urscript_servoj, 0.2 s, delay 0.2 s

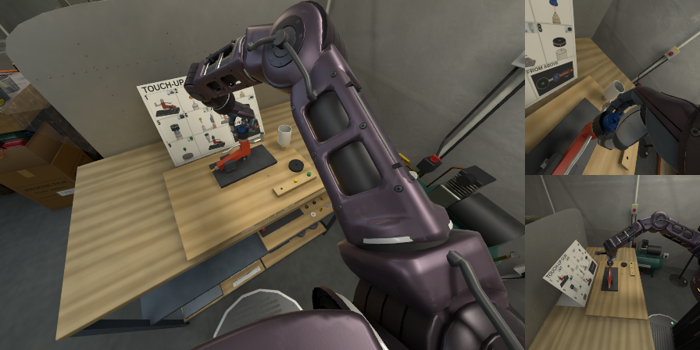R joints 119 2 -143 66 108 -81 122, 598 -111 1031, 0 0 -100, 28 -96 0, 36, tips 11 13 105, 20 62 105, 5 61 105, -8 35 48, -18 34 43. Torso joints 663. Base. Camera 124 -25 1380, 61 -20 -77, -31 -95 0
servoj([2.0708, 0.0333, -2.4886, 1.1540, 1.8871, -1.4169, 2.1207])
rq_move(142)
set_thumb([0.011, 0.013, 0.105])
set_index([0.020, 0.062, 0.105])
set_middle([0.005, 0.061, 0.105])
set_ring([-0.008, 0.035, 0.048])
set_little([-0.018, 0.034, 0.043])
set_torso([0.663])
set_base([0.000, 0.000, 0.0000])

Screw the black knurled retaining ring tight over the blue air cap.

servoj([2.0696, 0.0340, -2.4857, 1.1507, 1.8874, -1.4177, 2.1144])
rq_move(110)
set_thumb([0.011, 0.008, 0.105])
set_index([0.020, 0.067, 0.105])
set_middle([0.005, 0.067, 0.105])
set_ring([-0.008, 0.034, 0.048])
set_little([-0.018, 0.034, 0.044])
set_base([0.000, 0.000, -0.0004])
